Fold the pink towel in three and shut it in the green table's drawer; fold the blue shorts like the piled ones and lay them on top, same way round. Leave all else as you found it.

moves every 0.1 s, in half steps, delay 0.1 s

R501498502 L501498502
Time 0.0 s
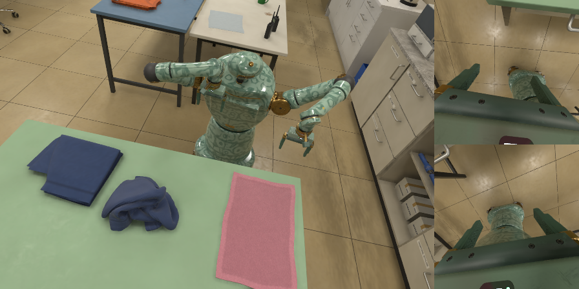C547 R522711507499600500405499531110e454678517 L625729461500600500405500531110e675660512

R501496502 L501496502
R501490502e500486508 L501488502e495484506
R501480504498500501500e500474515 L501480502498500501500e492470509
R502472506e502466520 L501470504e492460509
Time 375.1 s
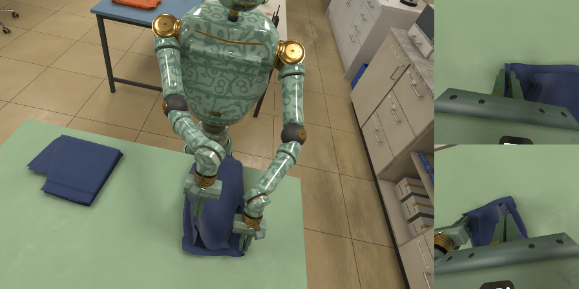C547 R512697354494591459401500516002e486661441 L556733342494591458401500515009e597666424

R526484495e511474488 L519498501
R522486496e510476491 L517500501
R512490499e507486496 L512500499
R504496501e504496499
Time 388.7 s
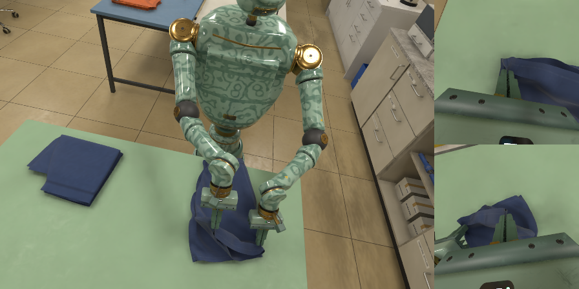C547 R527704347501587452400505506002e496664438 L570727345497591458400496498003e618668423

R491512490490488493500 L501496502499500504500
R491514490490488495500 L501498502499500504500
R489512491490488495500 L501498502500500506500
R489512491491488492500 L501496502500500506500
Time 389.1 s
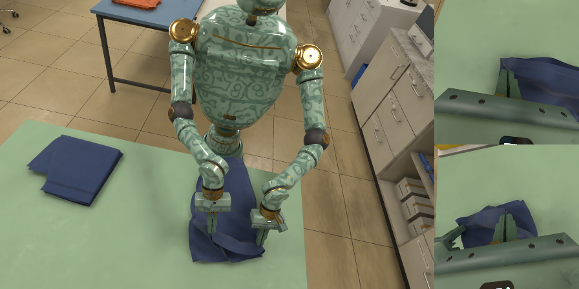C547 R525707344510584446401510497002e491667440 L570726345493590457400492498003e620668423

R489514491491490492500 L501496502500500506500
R489514491491490492500 L500498500499500504500
R487520491492490494500
R485524492493492496500 L500502500501500502500
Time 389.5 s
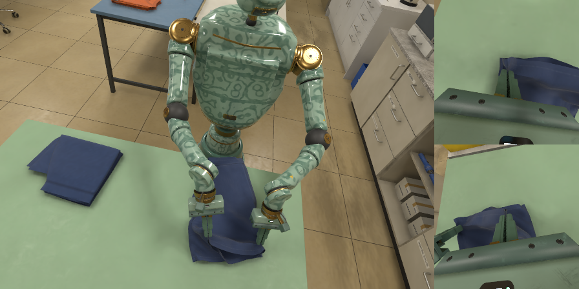C547 R522710342519579442402515488002e486670441 L570726345490590457401488498003e622669424

R483528492495494497500 L501504502
R484530494494494495500 L501504502
R486530494494494495500 L500504500
R486530494495494497500 L500504500
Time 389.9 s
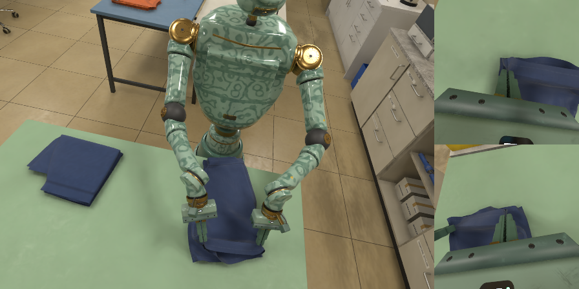C547 R519716340524576439403517483002e484671442 L570727345489590457401487498003e622669424

R483528492495494497500 L500502500
R483528492494494495500 L501502502
R483528492495494497500 L501504502
R484526494497496497500 L502504499
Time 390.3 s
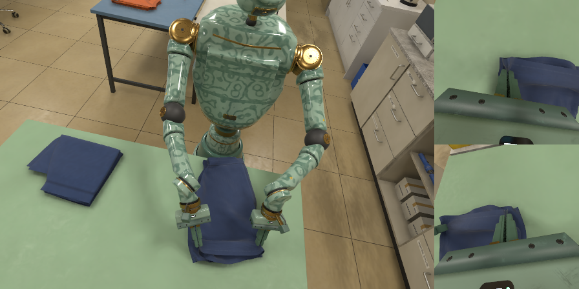C547 R515723338529573438404519478002e483670442 L570727345489590457401487499003e621669424

R487516498498498499500
L506500500499500498500
R494500500
hold
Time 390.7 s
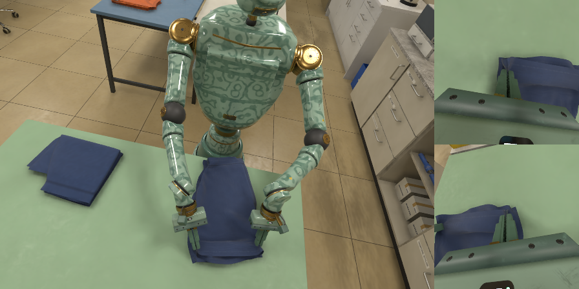C547 R514726338531571437405520476002e484670441 L569728345488590457401487499003e621669424

hold
R496506501501500502500 L506506500
R496512501 L504510501
R496514501501500502500 L502512501
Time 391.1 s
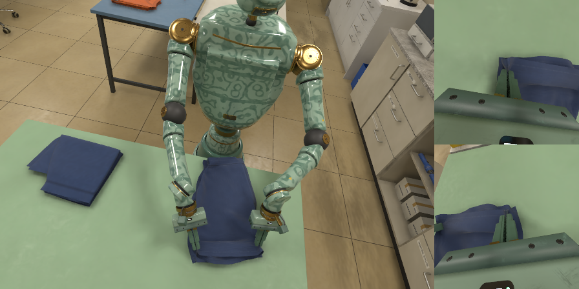C547 R514727337531571437405520476002e484669441 L569729345488590457401487499003e621669424

R496514501 L501512502499498498500
R494516502 L500512500
R497516503501500502510 L500512500501498496510
R497508503501500502507 L502508501501498498506
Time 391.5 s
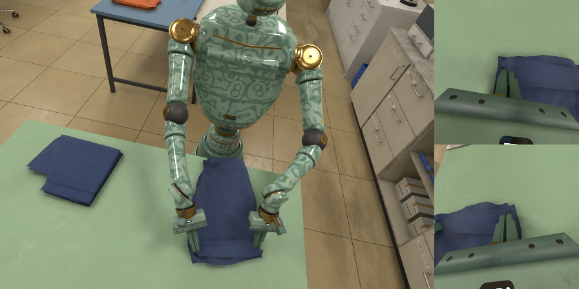C547 R514730338531572437405519476002e486668440 L568731345489590457401487499008e619670425

hold
R500498500501500502497
hold
R500500500500500500503
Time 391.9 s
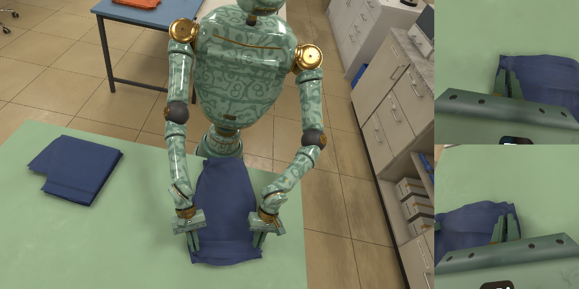C547 R513731338530572438405518476006e487667440 L569732345490590457401488498008e618670424

R500500500500500500510 L500500500499500498508
R500498500
hold
R499498502
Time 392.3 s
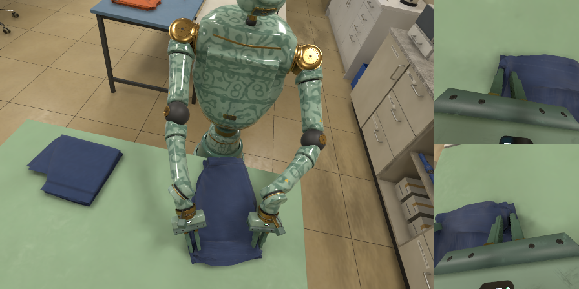C547 R513731337530572438405518476016e487667439 L569732345491590457401489498016e618670424

hold
hold
R500500500500500500508 L500498500500500500509
hold
